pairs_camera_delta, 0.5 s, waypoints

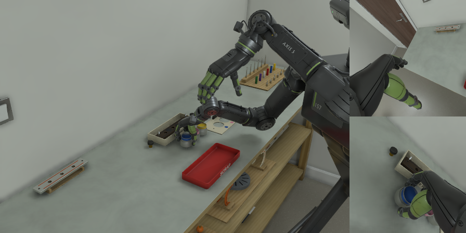R 52 106 1663, 0 88 47, -82 -27 51, 59, tips 15 10 124, 24 83 126, 6 84 126, -10 41 64, -22 40 57. L 130 -61 1065, 0 89 46, 95 -14 28, 96, tips 15 12 123, 21 -106 124, 4 -106 125, -13 -107 122, -28 -104 102. Base. Camera 885, 0 -89 -46

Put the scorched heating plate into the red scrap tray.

R: position x=+1 y=-24 z=-12 grip=+1 thumb thumb_x=+0 thumb_y=-1 thumb_z=+0 index index_x=+0 index_y=+0 index_z=+0 middle middle_x=+0 middle_y=+0 middle_z=+0 ring ring_x=+0 ring_y=+0 ring_z=+2 little little_x=+0 little_y=+0 little_z=+2 | L: position x=+0 y=+0 z=+0 | base forward=+0 left=+0 turn_left=+0.0
